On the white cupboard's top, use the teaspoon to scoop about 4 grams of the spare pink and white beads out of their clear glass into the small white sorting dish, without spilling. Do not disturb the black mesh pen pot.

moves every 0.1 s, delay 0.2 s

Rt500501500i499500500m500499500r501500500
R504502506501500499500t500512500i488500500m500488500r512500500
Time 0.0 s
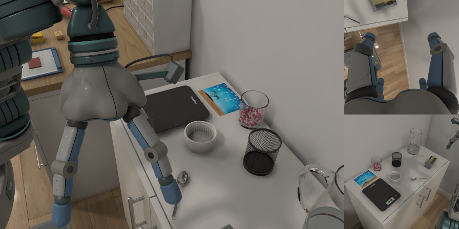C543 R480594320511590458446470422160t500407658i593500658m500593658r407500658e426572369

R511506516503499498500
R516509524504498497500t500511499i489500499m500489499r511500499
R518510527504498497500t500510499i490500499m500490499r510500499
R521511531504498496500t500511500i489500500m500489500r511500500
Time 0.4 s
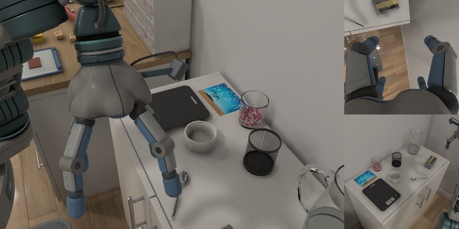C543 R484597326513591461446474420144t500419658i582500658m500582658r418500658e426573371

R525514538506497495500t500513500i488500500m500488500r512500500
R528516543507497494500t500512500i488500500m500488500r512500500
R529516544507497494500t500504500i495500500m500495500r505500500
R530516544507496494500t500514499i478500499m500478499r522500499
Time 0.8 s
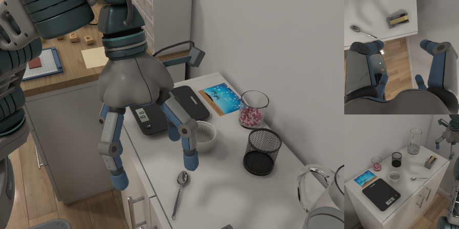C543 R495603343522593470448485416113t500435657i567500658m500567658r433500658e428575376

R530516544507496494500t500504500i494500500m500494500r506500500
R529516543507497494500t500516499i477500498m500477498r523500498
R529516543507497494500t500495500i506500500m500506500r494500500
R529517544507497494500
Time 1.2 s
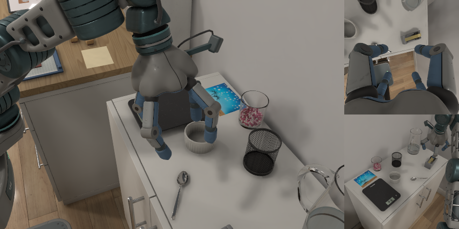C543 R508610362530593480451498413086t500446657i551500657m500551657r449500657e432580381

R529517544507497494500
R529516543507496494500
R529516543507496493500e505524520
R529516543507497493500e502524522
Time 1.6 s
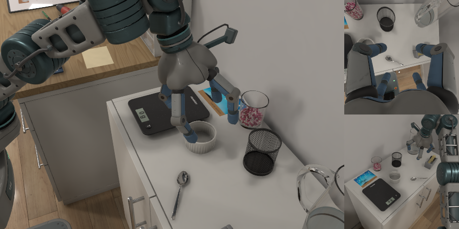C543 R521617380538592491455510411105t500438657i561500658m500562658r439500658e438587386

R528516544506497493500e504522521
R530516542506497494500e507519521
R530517543507497494500e504513521
R529516544507497493500e504509519
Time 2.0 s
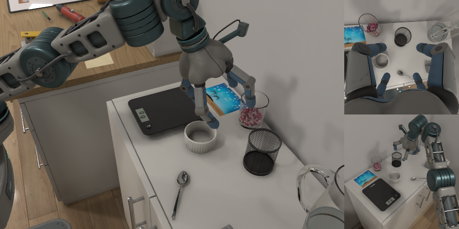C543 R531623396545589501460521411105t500438657i562500657m500562657r438500657e440596395

R529516543506497493500
R530517542506497493500
R531516543507497493500
R527514538506497494500
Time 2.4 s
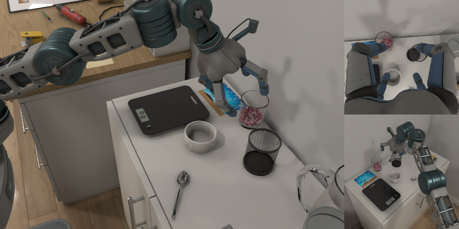C543 R544630415552585511466532412105t500438657i562500657m500562657r438500657e444600403

R521512530505497495500
R518510525505498496500
R516509523504498496500e508503506
R513507517503499497500
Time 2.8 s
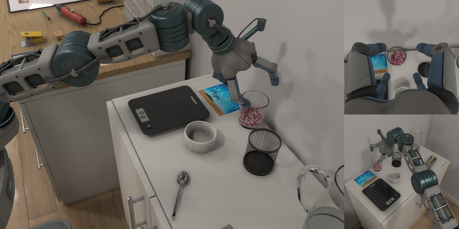C543 R553635429557580519472541414105t500438657i562500657m500562657r438500657e449604406

R506503509
hold
hold
hold
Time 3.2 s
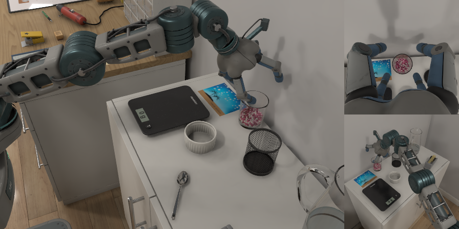C543 R557636434559578522473544414105t500438657i562500657m500562657r438500657e450604408

R501508499500499501500
R502517499499499502500
R504526500499500503500
R504530502499500503500
R504531501499500503500
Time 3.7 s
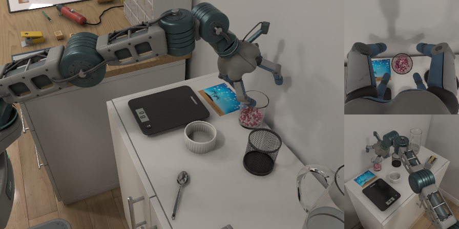C543 R557643434557579522473543414105t500438657i562500657m500562657r438500657e452606408

R503529499499500503500e506515501
R502526500
R501524501
R500521500
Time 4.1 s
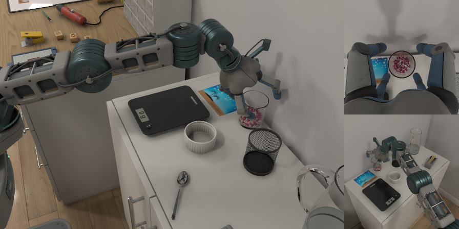C543 R559653434554582521471541413105t500438657i562500657m500562657r438500657e454612408

R500516499
R500510499
hold
hold
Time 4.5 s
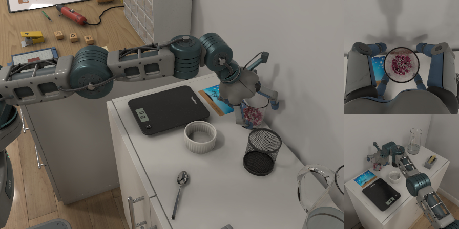C543 R559662434554582521471541413105t500438657i562500657m500562657r438500657e453615409

hold
Rt500507500i494500500m500494500r506500500
Rt500513500i488500500m500488500r512500500
Rt500513500i488500500m500488500r512500500
Rt500512500i488500500m500488500r512500500
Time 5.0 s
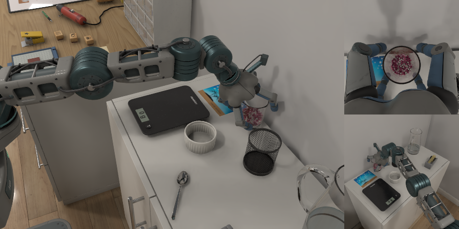C543 R559662434554582521471541413095t500444657i557500658m500557658r443500658e453615409

Rt500504501i488500500m500488500r512500500
Rt500501500i497500499m500497499r503500499
Rt500506499i490500498m500490498r509500498
Rt500512497i483500496m500483496r516500496
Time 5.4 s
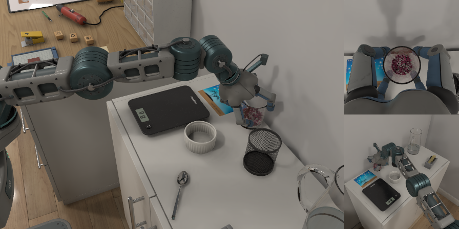C543 R559662434554582521471541413081t500450658i550500658m500550658r451500658e453615409

Rt500513497i480500495m500480495r518500495
hold
Rr518500496
hold
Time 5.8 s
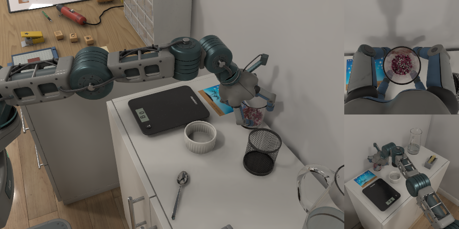C543 R559662434554582521471541413078t500452657i548500657m500549657r452500657e453615409

Ri482500496
hold
Re498494500
Re499484500
Re500478500
Re499476499
Re499475498
